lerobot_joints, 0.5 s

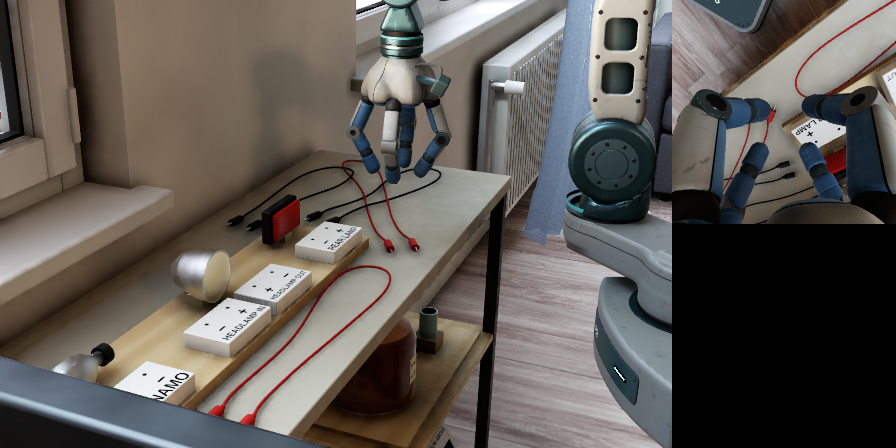R joints 61 -44 -5 112 -2 74 1, 425 -223 164, 0 1 -100, 96 -27 -1, 49, tips 0 -31 157, 37 0 158, 0 37 158, -37 0 158. Torso joints 435. Base. Camera 517 1042 576, 0 -93 -37, -100 0 0
{"j1.pos": 60.7, "j2.pos": -44.3, "j3.pos": -5.4, "j4.pos": 111.7, "j5.pos": -2.2, "j6.pos": 74.1, "j7.pos": 1.1, "grip.pos": 31, "thumb_x.pos": 0.0, "thumb_y.pos": -31.2, "thumb_z.pos": 157.5, "index_x.pos": 36.8, "index_y.pos": 0.0, "index_z.pos": 157.6, "middle_x.pos": 0.0, "middle_y.pos": 36.8, "middle_z.pos": 157.6, "ring_x.pos": -36.8, "ring_y.pos": 0.0, "ring_z.pos": 157.6, "t1.pos": 435.2, "forward.pos": 0.0, "left.pos": 0.0, "turn_left.pos": 0.0}

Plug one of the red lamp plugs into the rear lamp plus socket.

{"j1.pos": 63.1, "j2.pos": -33.9, "j3.pos": 7.0, "j4.pos": 108.0, "j5.pos": -0.3, "j6.pos": 65.0, "j7.pos": 9.7, "grip.pos": 15, "thumb_x.pos": 0.0, "thumb_y.pos": -24.7, "thumb_z.pos": 157.3, "index_x.pos": 24.7, "index_y.pos": 0.0, "index_z.pos": 156.6, "middle_x.pos": 0.0, "middle_y.pos": 24.8, "middle_z.pos": 156.6, "ring_x.pos": -24.8, "ring_y.pos": 0.0, "ring_z.pos": 156.6, "t1.pos": 435.2, "forward.pos": 0.0, "left.pos": 0.0, "turn_left.pos": 0.0}
